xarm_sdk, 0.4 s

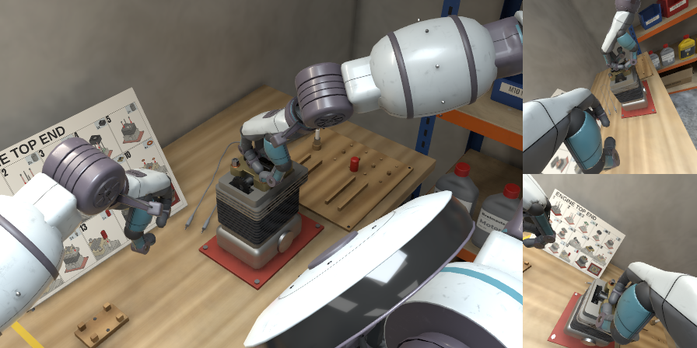R 591 -288 1047, 0 1 -100, 100 -4 0, 0, tips 36 45 133, 27 72 136, 9 55 78. L 617 -44 1047, 1 0 -100, -49 87 0, 12, tips 24 -35 134, 26 -81 136, 9 -54 93. Base. Camera -30 322 1786, 55 -53 -65, -70 -71 -1
right.set_servo_cartesian([591.5, -288.3, 1047.4, -179.8, -0.3, 87.5])
right.set_gripper_position(0)
right.move_thumb(36.0, 45.3, 133.0)
right.move_index(26.9, 71.8, 135.9)
right.move_middle(8.7, 55.4, 78.3)
left.set_servo_cartesian([617.4, -43.7, 1046.9, 180.0, 0.4, -150.5])
left.set_gripper_position(86)
left.move_thumb(24.2, -35.1, 133.7)
left.move_index(25.9, -81.1, 135.8)
left.move_middle(8.7, -54.0, 92.9)
base.move(0.0, 0.0, 0.0)

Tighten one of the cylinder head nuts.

right.set_servo_cartesian([590.0, -286.5, 1046.7, -179.8, -0.1, 87.5])
right.set_gripper_position(20)
right.move_thumb(32.6, 41.0, 133.7)
right.move_index(26.7, 74.2, 136.0)
right.move_middle(8.7, 55.5, 78.2)
left.set_servo_cartesian([617.1, -43.4, 1046.9, 180.0, 0.4, -150.5])
left.move_thumb(24.3, -34.4, 133.8)
left.move_middle(8.7, -54.0, 93.1)
base.move(-0.1, 0.0, 0.0)
